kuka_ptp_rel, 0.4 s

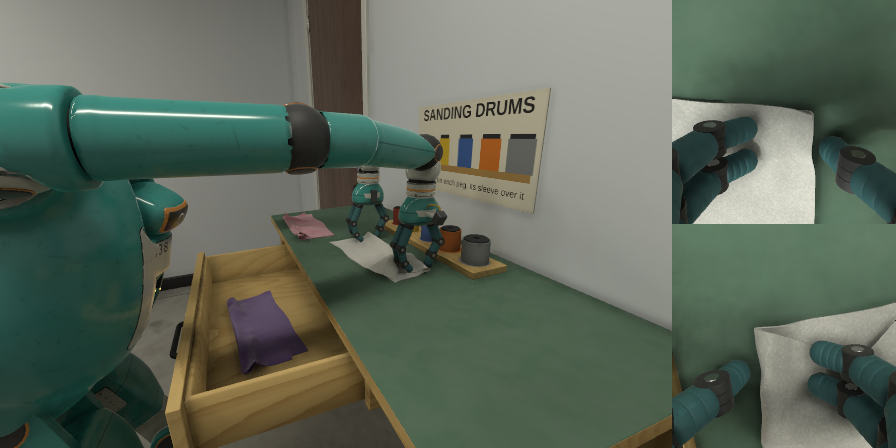R joints 103 24 -90 30 -75 83 26, 646 -115 878, -4 0 -100, -100 0 4, 37, tips 0 -31 146, 12 24 147, -12 23 147. L joints 96 25 -65 39 -100 91 33, 634 110 878, -4 2 -100, 100 0 -4, 39, tips 0 31 146, 12 -25 147, -12 -25 147. Torso joints 453. Base. Camera 275 -661 1160, 31 91 -28, 94 -34 -5

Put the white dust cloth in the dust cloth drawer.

R: PTP_REL {A1 -0.04, A2 2.34, A3 -0.14, A4 5.07, A5 -0.22, A6 -0.79, A7 2.63}
R: GRIP(22.7)
R: SET_thumb({thumb_x 0.0, thumb_y 3.0, thumb_z 0.1})
R: SET_index({index_x 0.0, index_y -5.9, index_z -0.1})
R: SET_middle({middle_x 0.0, middle_y -4.8, middle_z 0.1})
L: PTP_REL {A1 -0.85, A2 1.54, A3 0.06, A4 3.85, A5 0.05, A6 0.24, A7 2.08}
L: GRIP(24.1)
L: SET_thumb({thumb_x 0.0, thumb_y -2.9, thumb_z 0.2})
L: SET_index({index_x 0.0, index_y 5.6, index_z 0.0})
L: SET_middle({middle_x 0.0, middle_y 5.6, middle_z 0.0})
